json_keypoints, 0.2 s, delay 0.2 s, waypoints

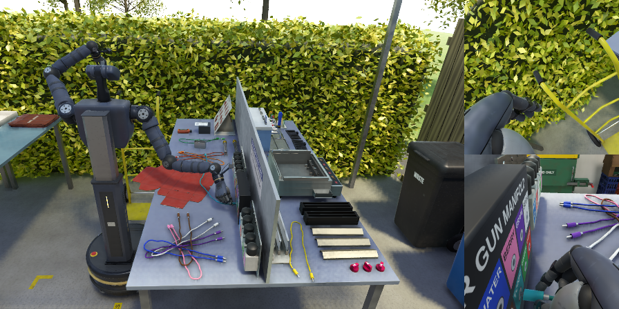R -314 -752 57, -14 -57 -81, -97 23 0, 0, tips 10 39 123, 15 62 125, 6 45 63, -10 42 56, -22 42 51. L 530 146 589, 0 0 -100, -100 0 0, 96, tips 15 12 123, 21 -106 124, 4 -106 125, -13 -107 122, -28 -104 102. Base. Camera -1731 -631 1081, 89 -7 -45, -6 -100 4
{"right": {"points": [-297.1, -683.9, 153.9, -303.9, -754.4, 56.6, -323.3, -749.8, 56.6], "thumb": [9.5, 39.1, 122.7], "index": [15.4, 61.5, 124.7], "middle": [6.5, 44.7, 62.8], "ring": [-10.2, 42.3, 56.0], "little": [-21.7, 41.8, 51.0]}, "left": {"points": [529.8, 146.3, 708.9, 471.7, 145.9, 588.9, 587.7, 145.9, 588.9], "thumb": [15.1, 12.0, 123.1], "index": [21.1, -105.6, 124.2], "middle": [4.0, -106.2, 125.3], "ring": [-12.5, -106.9, 121.5], "little": [-28.1, -104.4, 102.2]}, "base": [0.0, 0.0, 0.000]}

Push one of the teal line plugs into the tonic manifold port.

{"right": {"points": [-292.0, -695.3, 153.3, -298.4, -766.9, 56.7, -317.9, -762.4, 56.7], "thumb": [18.4, 68.6, 108.5], "index": [21.4, 31.5, 110.7], "middle": [6.4, 44.7, 62.7], "ring": [-9.7, 42.0, 56.0], "little": [-21.1, 41.8, 50.5]}, "left": {"points": [529.2, 147.9, 709.6, 471.1, 147.9, 589.7, 587.1, 147.8, 589.6]}, "base": [0.0, 0.0, 0.001]}
